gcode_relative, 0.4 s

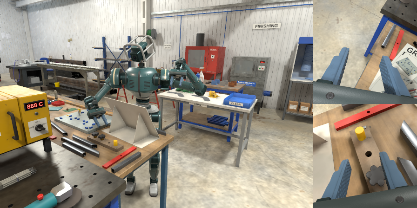R 555 -182 129, 52 59 -61, 75 -66 1, 46. L 473 290 395, 77 -16 -62, -20 -98 1, 49. Base. Camera 1700 244 619, -96 -6 -28, -7 100 2

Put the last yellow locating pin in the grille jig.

T1 G91 G1 X53.9 Y69.7 Z-6.9 A0.2 B0.0 C8.8 S48.8
